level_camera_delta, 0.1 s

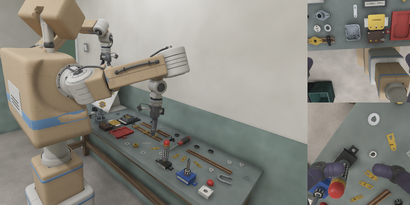R 33 426 804, 1 100 -1, 12 0 99, 34, tips 0 -26 130, 0 25 131. L -290 242 1184, 0 100 0, 71 0 -70, 126, tips 0 75 146, 0 -74 147. Base. Camera 569, 2 32 95, 100 -7 0

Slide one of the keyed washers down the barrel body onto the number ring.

R450501544500500501499i500500500 L500500500500500500500 B500500500
